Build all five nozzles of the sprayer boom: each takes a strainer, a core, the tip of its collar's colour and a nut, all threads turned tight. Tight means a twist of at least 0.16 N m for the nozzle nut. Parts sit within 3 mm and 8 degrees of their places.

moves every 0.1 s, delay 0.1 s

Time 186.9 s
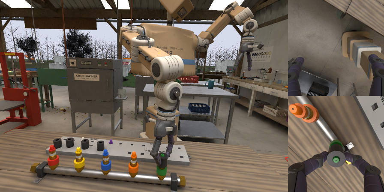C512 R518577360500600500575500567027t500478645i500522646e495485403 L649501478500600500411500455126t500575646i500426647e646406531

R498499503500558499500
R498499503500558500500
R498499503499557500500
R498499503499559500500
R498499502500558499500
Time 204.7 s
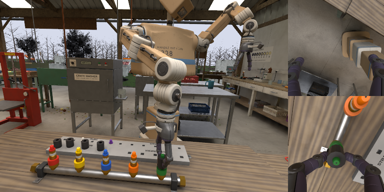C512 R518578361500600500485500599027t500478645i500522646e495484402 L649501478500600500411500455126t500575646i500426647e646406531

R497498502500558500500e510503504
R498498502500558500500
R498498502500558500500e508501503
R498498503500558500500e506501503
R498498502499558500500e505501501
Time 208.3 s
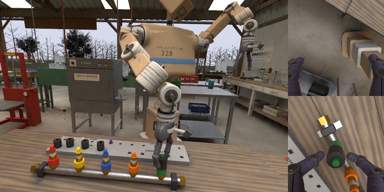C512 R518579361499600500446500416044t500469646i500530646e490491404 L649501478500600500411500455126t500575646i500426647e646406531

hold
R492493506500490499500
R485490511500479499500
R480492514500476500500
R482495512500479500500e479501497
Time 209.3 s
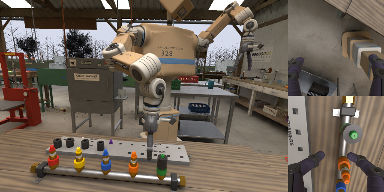C512 R506576369500600499501499400044t500469646i500530646e470493403 L649500478500600500411500455126t500575646i500426647e646406531

R456501528501447500500e449477500
R455502530501445500500e453477504
R455503529501444500500
R457504528501444500500
R457504528501444500500
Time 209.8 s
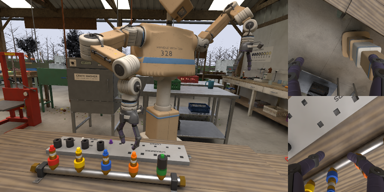C512 R482578385499600500588501452044t500469646i500530646e441483407 L648500478500600500411500455126t500575646i500426647e646406531

R457505528501445500500
R457506528501445500500
R457507528500444500500
R460508526500446499500
R461510525500448499500
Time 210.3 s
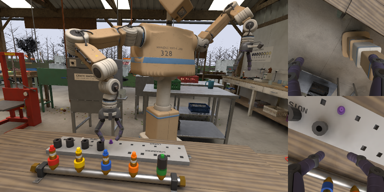C512 R462581398499600500592501539044t500469646i500530646e426479416 L648500478500600500411500455126t500575646i500426647e646406531

R470510520500458500500
R479510514500468500500
R489506508500481500500
hold
hold
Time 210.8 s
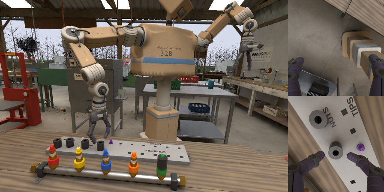C512 R450586405500600500555500583044t500469646i500530646e418475424 L648500478500600500411500455126t500575646i500426647e646406531

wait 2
R500499501
R500500501
R501503500
R501505500
R501507500
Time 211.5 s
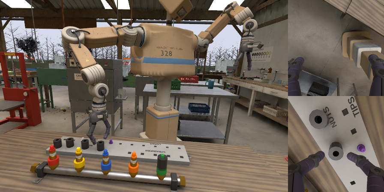C512 R450587405500600500556500583044t500469646i500530646e418476423 L648500478500600500411500455126t500575646i500426647e646406531

R500509501
R500510501
R500509501
R500506501
R500503501t500505500i500496500
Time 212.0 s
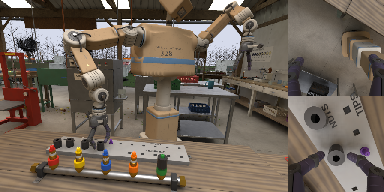C512 R450593405500600500556500583044t500469646i500530646e420479422 L648500478500600500411500455126t500575646i500426647e646406531

hold
R501499501t500504500i500496500
Rt500504500i500496500
Rt500504500i500496500
Rt500504500i500496500
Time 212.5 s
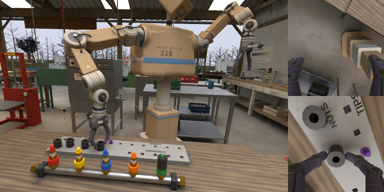C512 R450593405500600500556500583033t500475646i500525646e421480422 L648500478500600500411500455126t500575646i500426647e646406531

Rt500501500i500499500
Rt500504499i500494499
Rt500507498i500489497
Rt500508497i500487496
R500497501500498500500t500509497i500486496
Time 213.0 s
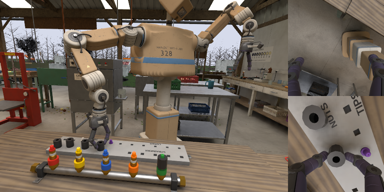C512 R450593405500600500556500583030t500477646i500524646e421480422 L648500478500600500411500455126t500575646i500426647e646406531

R502491500500493500500i500487496
R506484495500482500500
R513478488500467500500
R519475482500454500500
R524474479500447500500
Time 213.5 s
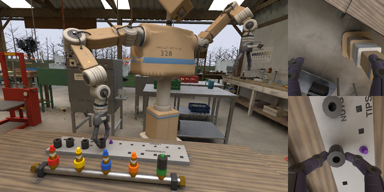C512 R454587401500600500524500597029t500477646i500523646e421478421 L648500478500600500411500455126t500575646i500426647e646406531

R527475477500444500500
R527476476500444500500e520496481
R528476474500442500500e523494479
R528478474499443500500
R528479474499443500500
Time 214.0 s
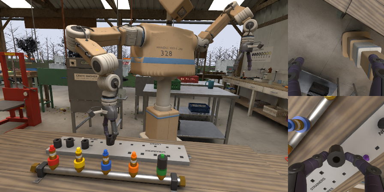C512 R468575388500600500430500572029t500477646i500523646e428476413 L648500478500600500411500455126t500575646i500426647e646406531

R528480474500443500500
R529480474500443501500
R529482474499444501500
R529484474499444500500
R530486473500443500500e543486482
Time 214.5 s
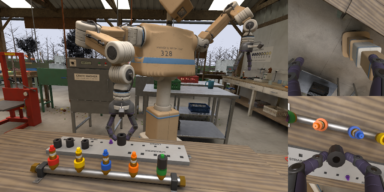C512 R482565373500600500402500478029t500477646i500523646e443473403 L648500478500600500411500455126t500575646i500426647e646406531

R526491476500449500500e543479485
R521497481499459500500e538481489
R513503488499471500500e533481492
R506503495499484500500e522485497
Re511491497
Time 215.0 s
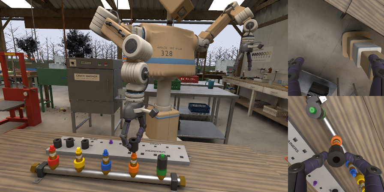C512 R493564362500600500443500418029t500477646i500523646e462464397 L649501478500600500411500455126t500575646i500426647e646406531

R498499502500499500500
hold
hold
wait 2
R500499501
hold
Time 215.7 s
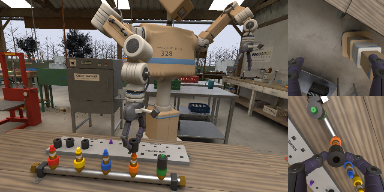C512 R493564362500600500445500417029t500477646i500523646e464461396 L648500478500600500411500455126t500575646i500426647e646406531

hold
hold
R500501501
R501503502
R500507502
R500509502
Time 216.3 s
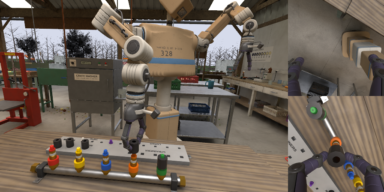C512 R494566362500600500445500417029t500477646i500523646e465463396 L648500478500600500411500455126t500575646i500426647e646406531

R499510502
R499510501
R499510501
R500510501
R500510502
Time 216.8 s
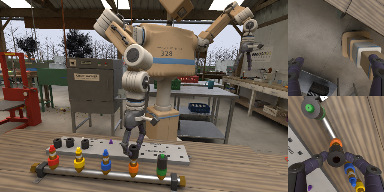C512 R494571362500600500445500417029t500477646i500523646e466466396 L648500478500600500411500455126t500575646i500426647e646406531

R499509501
R499507501
R499505501
hold
hold
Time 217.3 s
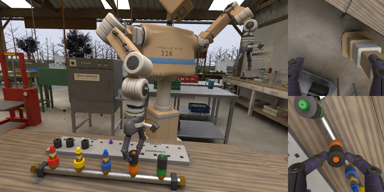C512 R494576362500600500445500417029t500477646i500523646e468470396 L648500478500600500411500455126t500575646i500426647e646406531

R500499501500500499500
hold
hold
R500499501500515500500t500512496i500483494
R500499501500532500500t500521492i500470487
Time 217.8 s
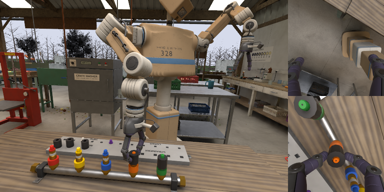C512 R494576362501600500445500417029t500477646i500523646e468470396 L648500478500600500411500455126t500575646i500426647e646406531

R499499501500545500500t500530486i500458477
R499499501500553500500
R499499501500558500500i500458476
R499499501500558500500
R499499501500558500500
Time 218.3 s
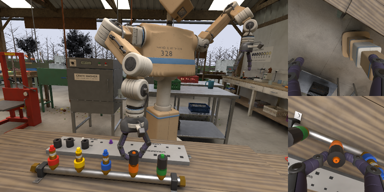C512 R494576362500600500400500492027t500479645i500522646e465475397 L648500478500600500411500455126t500575646i500426647e646406531

R499499502500557500500
R499499502500558500500
R499499502500558500500
R499499502500557500500
R499499502500558500500
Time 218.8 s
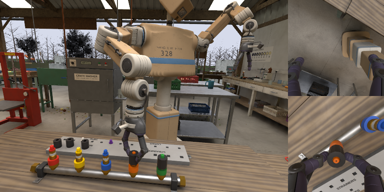C512 R493576362500600500434500575027t500479645i500522646e464479398 L648500478500600500411500455126t500575646i500426647e646406531

R499499503500558500500
R499499503500559500500
R500499503500558500500
R500499503500557500500
R500499503500558500500
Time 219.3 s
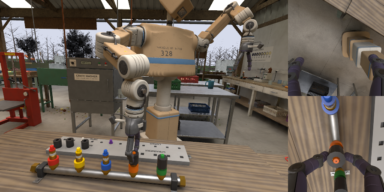C512 R493577362500600500532501595027t500479645i500522646e463483400 L648500478500600500411500455126t500575646i500426647e646406531

R500499502500557500500
R500499502500557500500
R501499502500557499500
R501499502500558499500
R501499502500559500500
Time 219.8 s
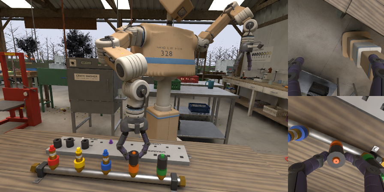C512 R493577362500600500599500510027t500479645i500522646e463488401 L648500478500600500411500455126t500575646i500426647e646406531

R501499502500558500500
R501499502500557500500e504503501
R501499501500557499500
R501499501500559499500
R500499501500559500500
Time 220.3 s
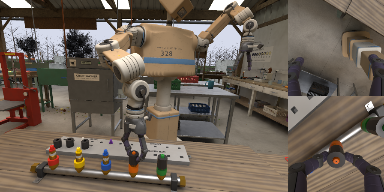C512 R493577362500600500567500426027t500479645i500522646e464490402 L648500478500600500411500455126t500575646i500426647e646406531

R500499501500557500500
R500499501500558500500
R500499501499557500500
R500499501499551500500
R500499501500542500500
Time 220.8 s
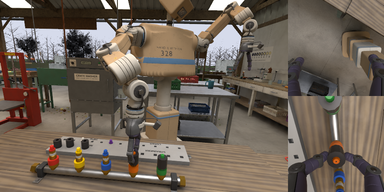C512 R494577362500600500471500404027t500479645i500522646e464493403 L648500478500600500411500455126t500575646i500426647e646406531

R500499501500524500500
hold
hold
hold
Rt500515494i500477491
Rt500501500i500499500
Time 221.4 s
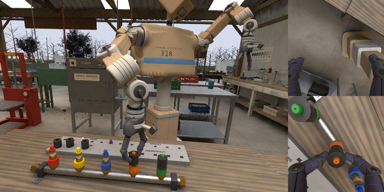C512 R494577362500600500436500423029t500478645i500523646e465495404 L648500478500600500411500455126t500575646i500426647e646406531

Rt500498500i500502500
Rt500496500i500503500
Rt500494500i500505500
R499499502t500494500i500506500
Ri500504500
hold
R499498502500492500500
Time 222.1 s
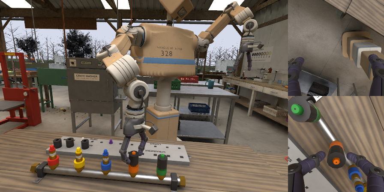C512 R494577362500600500436500423043t500470646i500530646e465495404 L648500478500600500411500455126t500575646i500426647e646406531

R499498502500477500500
R499498502500462500500
R499499502500450500500i500500501
R499499501500445500500
R499498502500443500500
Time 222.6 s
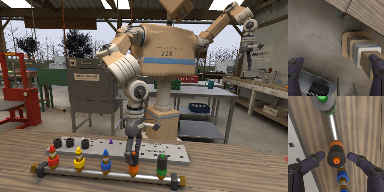C512 R493577362500600500481500402044t500470646i500530646e464493403 L648500478500600500411500455126t500575646i500426647e646406531

R499498502500443500500
R500498502500443500500
R499498501500442500500
R499498502500441500500
R500498502500441500500e504490495
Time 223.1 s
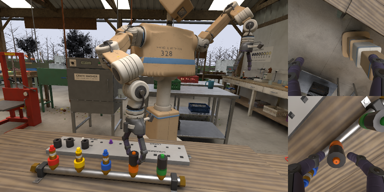C512 R493577362500600500574500433044t500470646i500530647e464491402 L648500478500600500411500455126t500575646i500426647e646406531

R500499502500441500500
R499498501500442500500
R499498502500443500500
R500498501500442500500
R500498502500442500500
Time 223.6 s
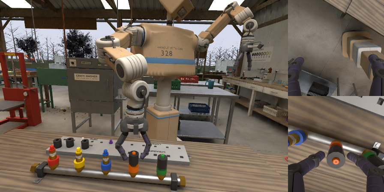C512 R493577362500600500595500530044t500470646i500530647e463486401 L648501478500600500411500455126t500575646i500426647e646406531

R500498501500443500500
R499499502500442500500
R500499502500443500500
R499498502500442500500
R500498501500442500500
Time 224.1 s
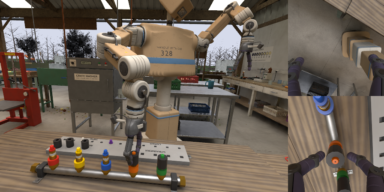C512 R493577363500600500522500598044t500470646i500530647e464483399 L648500478500600500411500455126t500575646i500426647e646406531

R499498501500442500500
R500498501500442500500
R499498501500442500500
R499499502500443500500
R500498502500442499500e503489498
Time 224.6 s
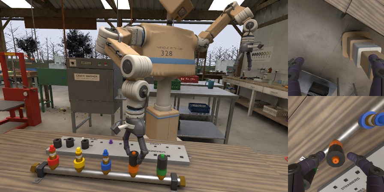C512 R493577362499600500426499568044t500470646i500530647e465479398 L648500478500600500411500455126t500575646i500426647e646406531

R500498502500443499500
R499498501500442500500
R499499501500443500500
R500499501500442500500
R500498501500446499500
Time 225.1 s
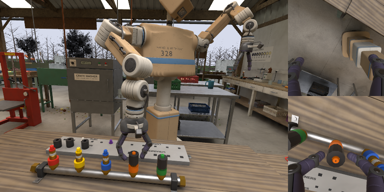C512 R493577362500600500404500471044t500470646i500530647e466473397 L648500478500600500411500455126t500575646i500426647e646406531

R499498502500455499500
R499498502500468500500
R499498501499484500500
hold
R499499501500500500500
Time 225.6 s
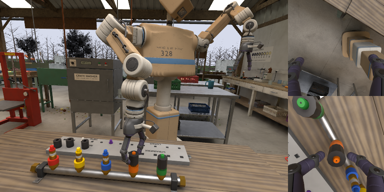C512 R493577362500600500445500416044t500470646i500530647e468470396 L648500478500600500411500455126t500575646i500426647e646406531

R500499502t500504501i500494500
hold
Rt500505500i500494499
Rt500506500i500494500
Rt500506500i500499500
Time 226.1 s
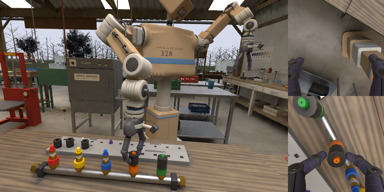C512 R493577362500600500445500416035t500474646i500526647e468470396 L648500478500600500411500455126t500575646i500426647e646406531

Rt500502500
Rt500511496i500482494
Rt500522490i500465484
Rt500530485i500455475
hold
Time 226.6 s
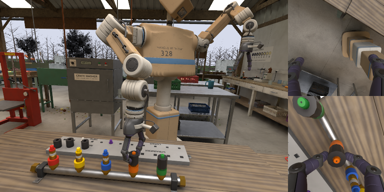C512 R493577363500600500445500417028t500478646i500523646e468470396 L648500478500600500411500455126t500575646i500426647e646406531

R499498501500508500500t500530485
R499498501500523500500t500527487i500459478
R499498501500538500500t500521491i500467485
R499498501500550500500t500515495i500476491
R499498501500555500500t500513495i500478492
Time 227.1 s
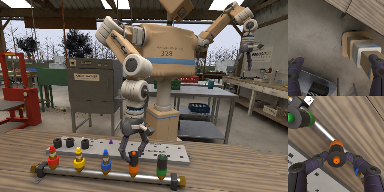C512 R493577362500600500417500444028t500478646i500523646e467472397 L648500478500600500411500455126t500575646i500426647e646406531

R499498501500558500500t500515495i500476491
R499499502500558500500t500519492i500472488
R499499502500558500500t500523490i500468485
R499498502500558500500t500525489i500464483
R499498502500558501500t500528487i500461479
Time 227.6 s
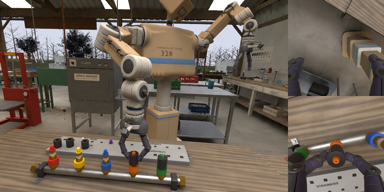C512 R494577362500600500415501552028t500478646i500522646e464478398 L648501478500600500411500455126t500575646i500426647e646406531

R499498502500557501500t500531485i500457476
R499498502500558500500i500458476
R499498502500557500500
R499498502500558500500
R499498502500559500500
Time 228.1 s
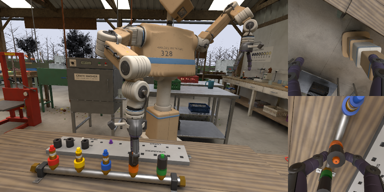C512 R493577362500600500491500600027t500478646i500522646e464481399 L648500478500600500411500455126t500575646i500426647e646406531

R499498503500558500500
R499498503500557500500
R499499503500557500500
R499499503500558500500
R500498503501557500500
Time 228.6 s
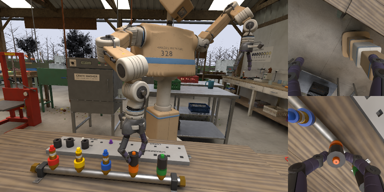C512 R493578362500600500588500548027t500478646i500522646e463487401 L648500478500600500411500455126t500575646i500426647e646406531

R500498503501557500500
R500499503500557500500
R500498503500558500500e504503501
R500498503500557500500
R500499502500559500500
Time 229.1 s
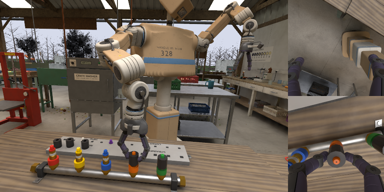C512 R493578362500600501591500459027t500479646i500522646e464489402 L648500478500600500411500455126t500575646i500426647e646406531

R500498502500557500500
R500498502500558500500
R500499502500558500500
R500499502499558500500
R500498502499558500500
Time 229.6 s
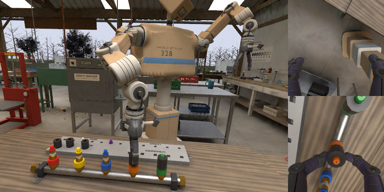C512 R493578362500600501511501401027t500478646i500522646e464492403 L648500478500600500411500455126t500575646i500426647e646406531

R500498502500554500500
R500499502500547500500
R500499502500533500500t500528487i500460479
R500498501500516500500t500522491i500468486
Rt500520492i500470487
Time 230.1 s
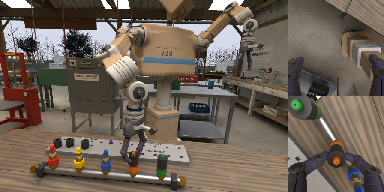C512 R493578362500600500436500423027t500478646i500522646e465495404 L648500478500600500411500455126t500575646i500426647e646406531

Rt500515495i500478492
Rt500514495i500479492
Rt500507498i500489497
Rt500501500i500499500
Rt500498500i500502500
Rt500497500i500503500
R499499502t500494500i500506500
Rt500494500i500506500
Rt500496500i500504500
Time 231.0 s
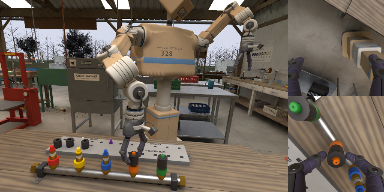C512 R493578362500600500436500423039t500472646i500528647e465495404 L648501478500600500411500455126t500575646i500426647e646406531

Ri500501500
R500498502500492500500
R500498502500477500500
R500498501499462500500
R499498501500451499500
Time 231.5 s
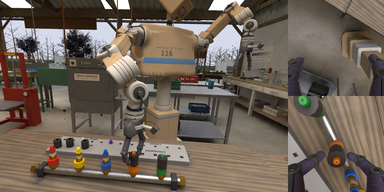C512 R493578362500600500454500411044t500469646i500530647e465495404 L648500478500600500411500455126t500575646i500426647e646406531

R499498502500445500500
R499498502500443500500
R500499502500442500500
R500499501500442500500
R500498501500443500500
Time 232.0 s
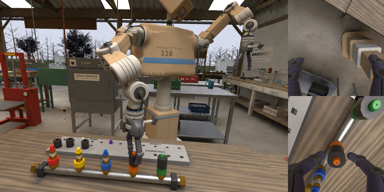C512 R493578362500600500550500413044t500469646i500530647e464492403 L648500478500600500411500455126t500575646i500426647e646406531

R499498502500442500500e502490495
R499498502500441500500
R499498502500442500500
R500498502500443500500
R500498501500443500500
